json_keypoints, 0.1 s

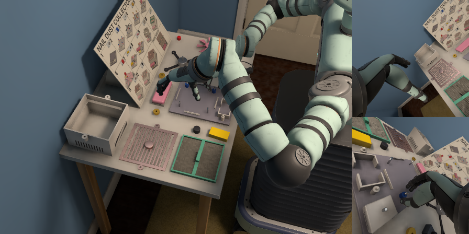R 424 -55 41, 2 5 -100, 87 50 4, 28, tips 13 19 105, 20 59 106, 6 59 105. L 468 309 377, 0 0 -100, -100 0 0, 81, tips 13 10 103, 18 -89 104, 3 -90 105. Base. Camera 287 992 1166, 17 -60 -78, -96 -28 1
{"right": {"points": [421.8, -60.8, 161.0, 403.8, -66.8, 40.2, 445.0, -43.1, 42.2], "thumb": [12.7, 19.2, 104.7], "index": [19.7, 59.4, 105.7], "middle": [5.7, 59.5, 105.2]}, "left": {"points": [468.3, 309.2, 496.8, 417.7, 309.0, 377.0, 518.3, 309.0, 376.7], "thumb": [12.7, 10.3, 103.3], "index": [17.8, -89.0, 104.3], "middle": [3.4, -89.5, 105.2]}, "base": [0.0, 0.0, 0.000]}

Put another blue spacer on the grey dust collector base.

{"right": {"points": [421.8, -65.0, 169.8, 403.8, -71.8, 48.9, 444.4, -46.5, 50.9], "thumb": [12.8, 18.9, 104.7], "index": [19.6, 59.5, 105.7], "middle": [5.7, 59.0, 105.2]}, "left": {"points": [468.4, 309.2, 496.9, 417.7, 308.9, 377.1, 518.3, 308.9, 376.7]}, "base": [-0.1, 0.0, 0.000]}
